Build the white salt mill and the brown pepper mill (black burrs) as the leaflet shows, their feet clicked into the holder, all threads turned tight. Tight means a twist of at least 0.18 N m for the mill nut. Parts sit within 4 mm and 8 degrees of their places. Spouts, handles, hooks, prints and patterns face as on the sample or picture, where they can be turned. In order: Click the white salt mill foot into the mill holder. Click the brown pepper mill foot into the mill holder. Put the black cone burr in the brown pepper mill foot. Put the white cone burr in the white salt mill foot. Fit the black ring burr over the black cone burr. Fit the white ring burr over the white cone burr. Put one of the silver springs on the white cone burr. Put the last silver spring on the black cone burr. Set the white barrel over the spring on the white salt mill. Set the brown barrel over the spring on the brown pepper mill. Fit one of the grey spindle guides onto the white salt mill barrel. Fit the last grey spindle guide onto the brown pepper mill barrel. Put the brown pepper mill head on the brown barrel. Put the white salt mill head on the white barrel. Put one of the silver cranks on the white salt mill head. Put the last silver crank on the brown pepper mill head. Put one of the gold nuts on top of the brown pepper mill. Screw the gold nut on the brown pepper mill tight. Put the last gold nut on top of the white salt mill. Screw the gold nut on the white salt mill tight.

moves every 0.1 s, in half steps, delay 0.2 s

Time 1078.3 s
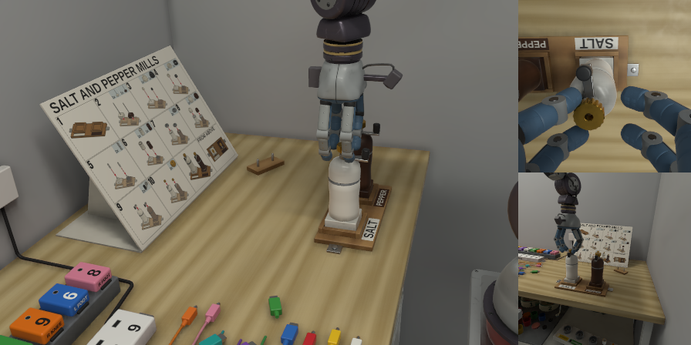C526 R531588457500600499466499406028t519478647i518522646m482522647r482477646e579472394

R466500520t500499500
R459500526t500498500
R462500512i500493499
R467500472i500490498
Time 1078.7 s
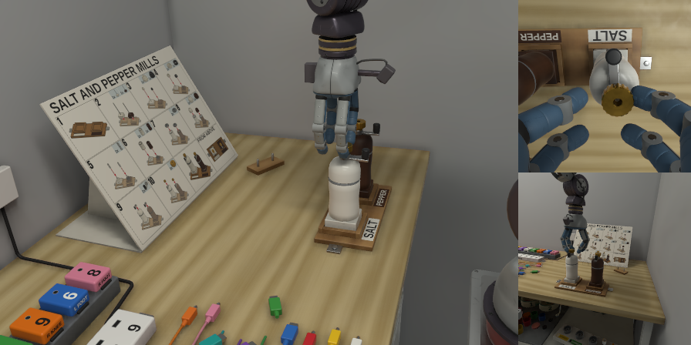C526 R526588461500600499466499406036t519478647i518530648m482522647r482477646e574473399

R486498449i500491498
R515500463i500498500
R535500478i500501500
R541502474i500502501
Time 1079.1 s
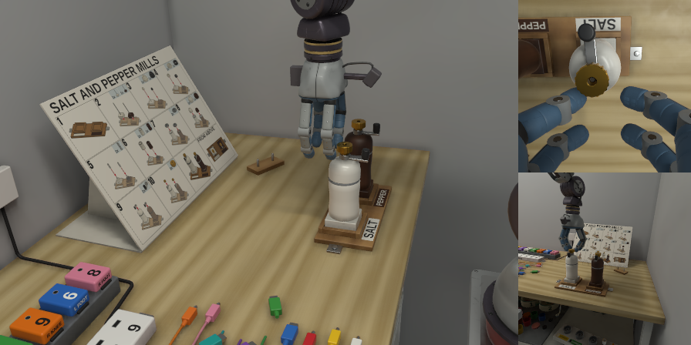C526 R523588455500600500466500406029t518475647i518520646m482522647r482477646e575473396

R538502488t501506499
R533500528t501509498
R514500551t500507499
R485500537t500501500
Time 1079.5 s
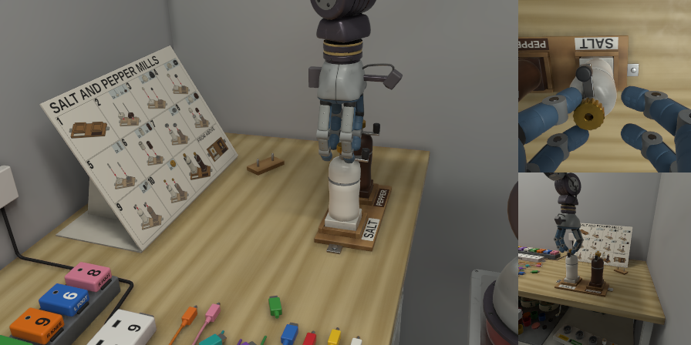C526 R530588455500600500466500406029t519477647i518522647m482522647r482477646e579472393

R465500522t500499500
R459500526t500498500
R463502510i500492498
R468500470i500489497
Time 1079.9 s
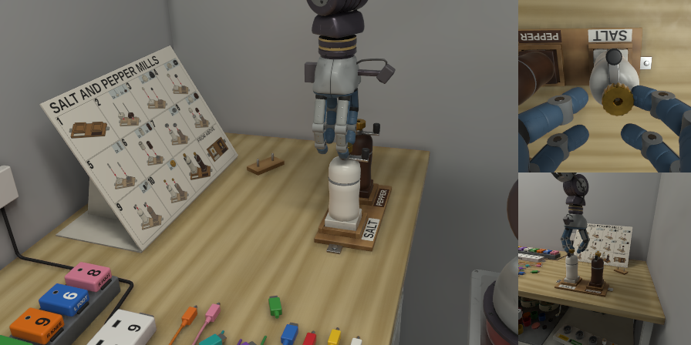C526 R526588461500600499466499406036t519478646i518530648m482522647r482477646e574473399

R486498449i500491497
R515500463i500499500
R534500480
R541502474
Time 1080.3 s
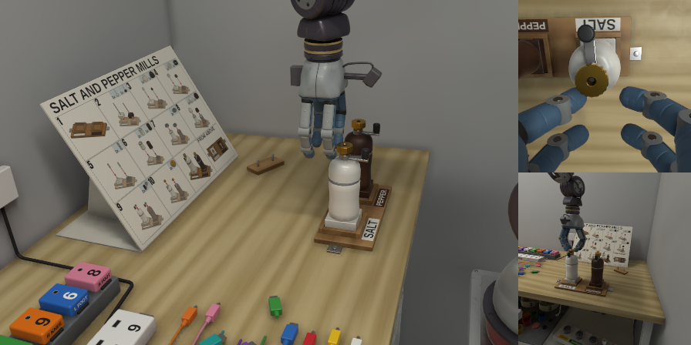C526 R523588455500600500466500406029t518475647i518520645m482522647r482477646e575473396

R538502488t501506499
R533502528t500508499i500501500
R514500551t500507499
R485500537t500501500
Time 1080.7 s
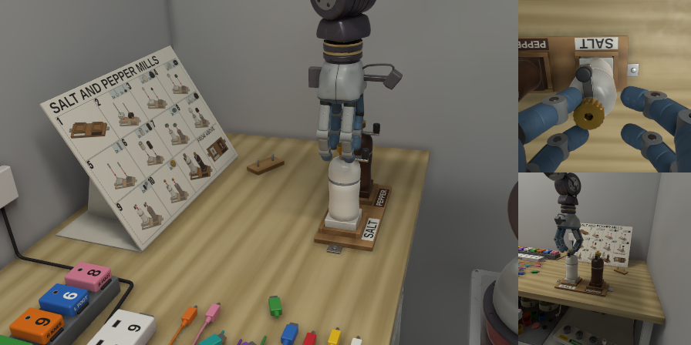C526 R531588457500600499466499406028t519478647i518522646m482522647r482477646e579472394

R466500520t500499500
R459500526
R464500511i500492499
R467500472i500490498
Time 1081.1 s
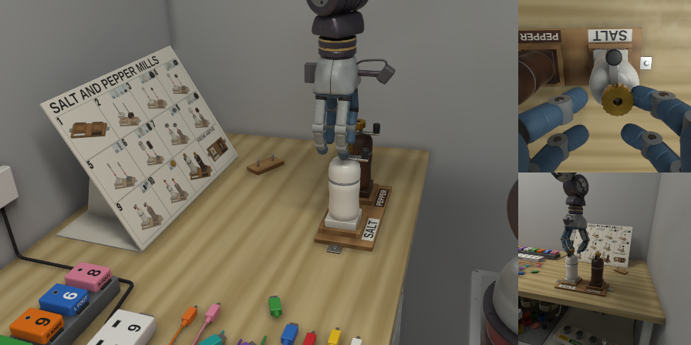C526 R526588461500600499466499406036t519478647i518530648m482522647r482477646e574473399

R484498448i500491498
R513500462i500498500
R535500478i500501500
R541502474i500502501
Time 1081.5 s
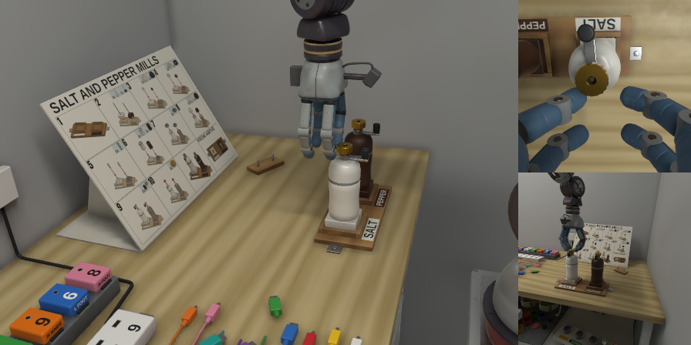C526 R524588455500600500466500406031t518474647i518520646m482522647r482477646e575473396

R527502484t501506499
R501500517t501509498
R488500536t500509498
R489500526t500507498
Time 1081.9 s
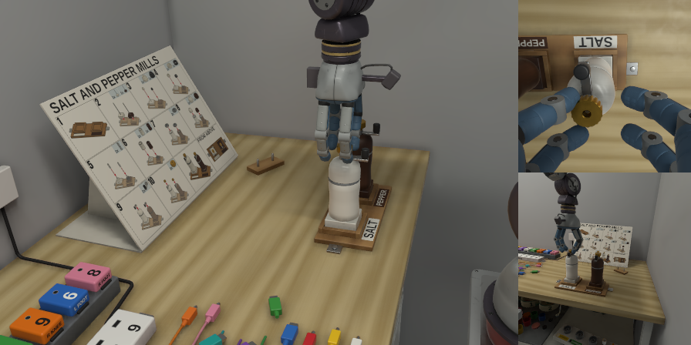C526 R528588454500600500466500406032t519475647i518522647m482522647r482477646e578472394

Rt499505499
Rt499500500
Rt500498500
R511500504
R532500511t500498501
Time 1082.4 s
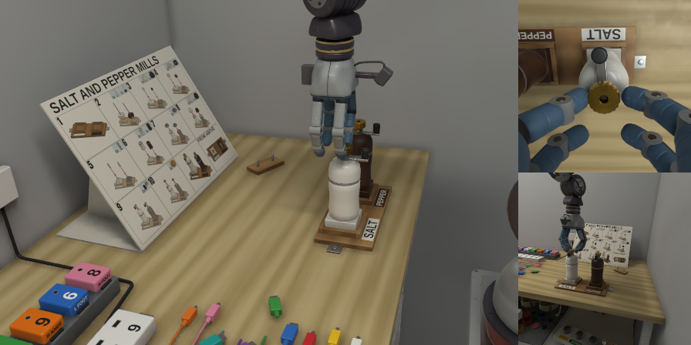C526 R526588457500600499466499406027t518480646i518522647m482522647r482477646e576473396

R528500516
R495500513
R468502514
R459500526i500495499
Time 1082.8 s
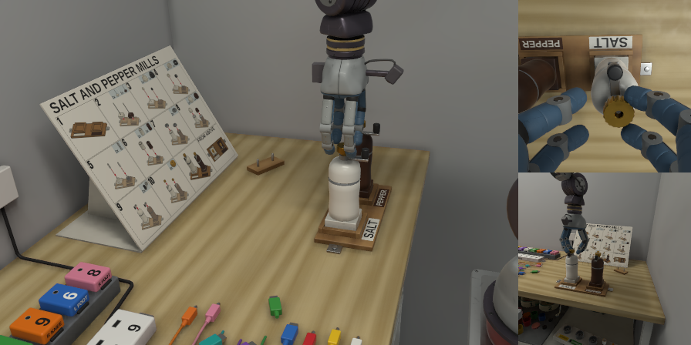C526 R529588459500600499466499406034t518478647i518528648m482522647r482477646e577473397

R462500512i500492498
R465500471i500489497
R484500448i500490497
R515500463i500498500
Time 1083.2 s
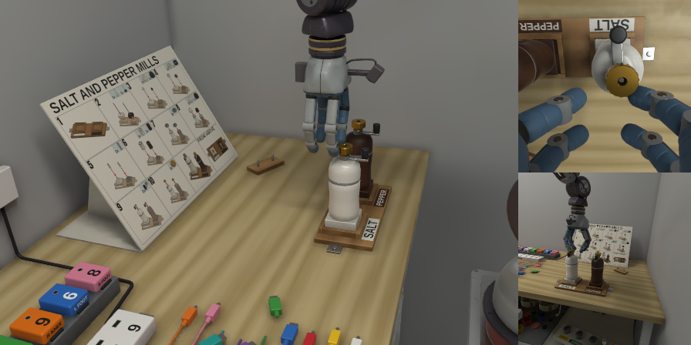C526 R523588460500600499465499406030t518478647i518523647m482522647r482477646e573473399

R534500480i500502501
R541500474t501502499
R538502488
R535500529t501509498
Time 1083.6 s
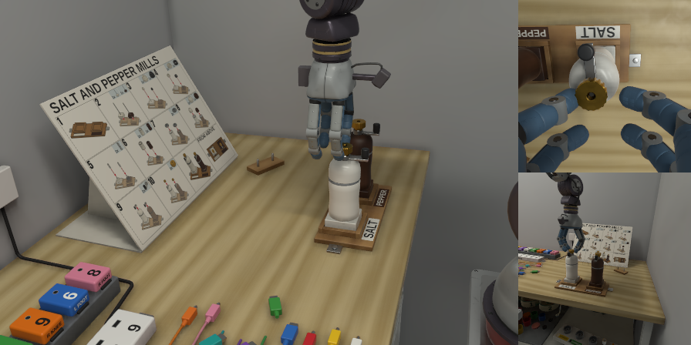C526 R527588454500600500466500406035t518471648i518521646m482522647r482477646e578472394

R514502551t501507498
R485500537t500501500
R466500520
R459500526
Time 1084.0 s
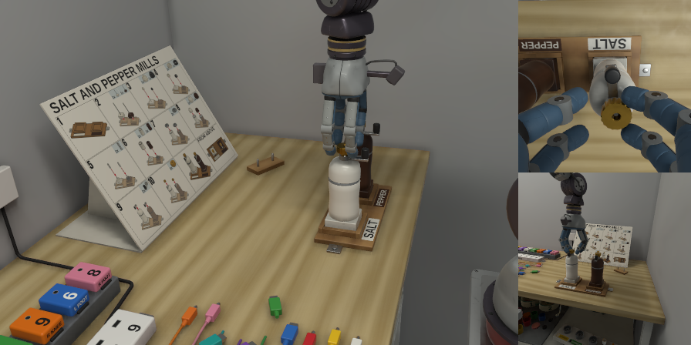C526 R530588459500600499466499406031t519479646i518526647m482522647r482477646e577473397

R463500510t500499500i500492498
R465500471i500490498
R486498449i500491498
R514500465i500498500
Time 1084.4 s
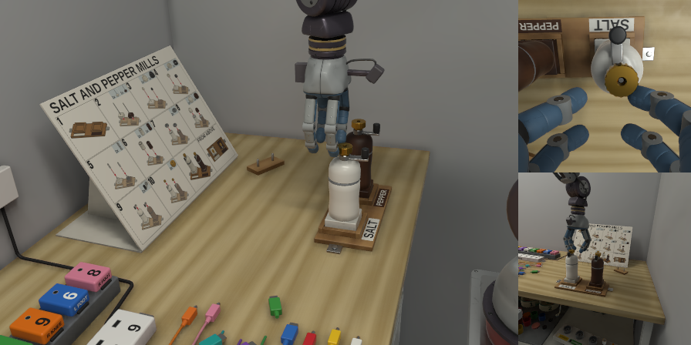C526 R523588459500600499465499406030t519478647i518523646m482522647r482477646e573473399

R534500480i500501500
R541502474
R538502488t500506499
R533500528t500509498
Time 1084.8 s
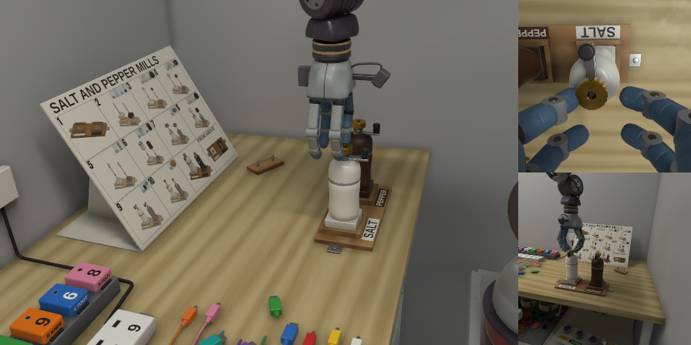C526 R527588454500600500466500406035t518471648i518522646m482522647r482477646e578472394

R515500549t500507498
R488500536t500501500
R465500522t500499500
R459500528t500498501i500497500
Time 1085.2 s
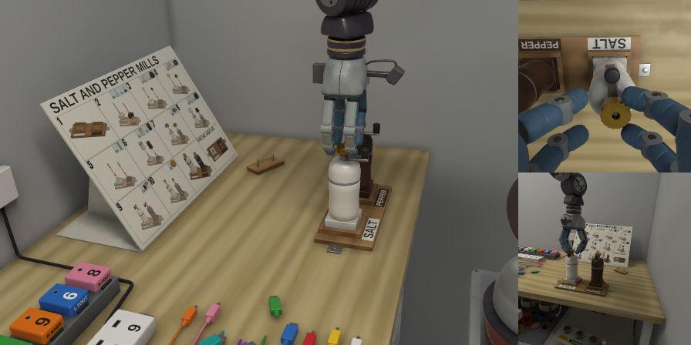C526 R529588459500600499466499406032t518479646i518527647m482522647r482477646e577473397

R462500512i500492499
R468500470i500490498
R484500448i500490498
R513500462i500498500
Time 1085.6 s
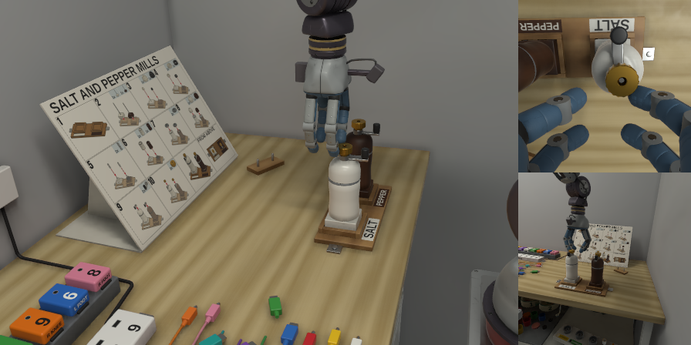C526 R522588458500600499466499406029t518478647i518522646m482522647r482477646e573473399

R535500478i500501501
R543500473
R531502483i500502500
R502500518t501509498
